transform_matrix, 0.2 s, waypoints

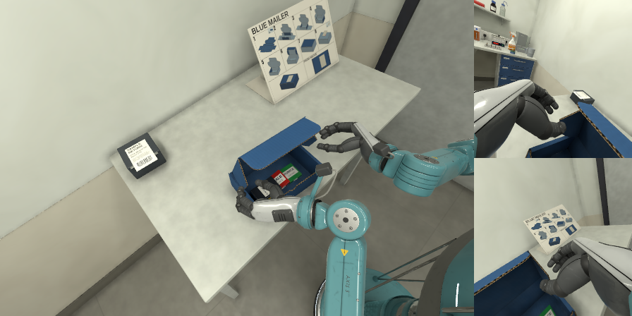R 495 -113 178, 82 33 -47, 37 -93 0, 28, tips 15 25 124, 21 69 125, 4 68 125. L 549 123 180, 83 -29 -47, -33 -94 0, 29, tips 15 -25 124, 21 -69 125, 4 -69 125. Base. Camera 366 301 675, 45 -36 -82, -73 -68 -10
right matrix: 0.435 0.375 0.819 0.495 0.174 -0.927 0.332 -0.113 0.884 -0.002 -0.468 0.178; gripper: 0.028; thumb: 0.015 0.025 0.124; index: 0.021 0.069 0.125; middle: 0.004 0.068 0.125
left matrix: 0.442 -0.330 0.834 0.549 -0.158 -0.944 -0.290 0.123 0.883 -0.003 -0.470 0.180; gripper: 0.029; thumb: 0.015 -0.025 0.124; index: 0.021 -0.069 0.125; middle: 0.004 -0.069 0.125
base: 0.000 0.000 0.000

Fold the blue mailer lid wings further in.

right matrix: 0.445 0.317 0.838 0.515 0.147 -0.948 0.281 -0.114 0.884 -0.002 -0.468 0.169; gripper: 0.022; thumb: 0.015 0.030 0.124; index: 0.021 0.064 0.125; middle: 0.004 0.063 0.125
left matrix: 0.432 -0.387 0.815 0.568 -0.184 -0.922 -0.340 0.117 0.883 -0.003 -0.470 0.172; gripper: 0.023; thumb: 0.015 -0.029 0.124; index: 0.021 -0.064 0.125; middle: 0.004 -0.064 0.125
